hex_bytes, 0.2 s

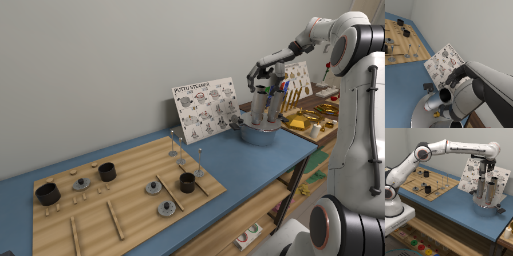R 336 281 847, -5 100 2, -91 -5 41, 66, tips 22 23 177, 34 110 178, 9 110 178, -14 58 89, -31 56 82. Base. Camera 571, 1 50 86, 100 -2 0

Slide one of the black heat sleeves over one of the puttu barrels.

94C88F73580A8207CA79880080080080080080080080080080180081F80C7F980C800800800
